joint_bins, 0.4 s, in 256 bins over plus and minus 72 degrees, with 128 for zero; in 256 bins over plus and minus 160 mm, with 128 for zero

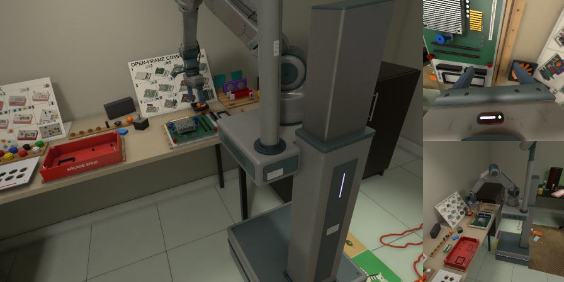R joints -50 39 -33 112 36 39 72, 490 215 105, 0 0 -100, 98 21 0, 90. Torso joints 539. Base. Camera -582 492 544, 81 -25 -52, -35 -93 -11

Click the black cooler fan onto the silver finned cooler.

156 137 148 105 109 132 62 208 128 128 128 128
